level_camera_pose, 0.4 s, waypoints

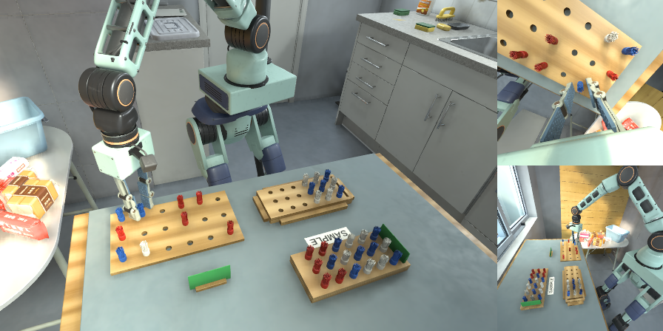R -227 507 475, 0 100 0, -44 0 -90, 30. Base. Camera 563, 2 63 78, 100 -4 0
R443627369500600500456500410030 B500500500

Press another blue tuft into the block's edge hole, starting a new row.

R443628369500600500456500410030
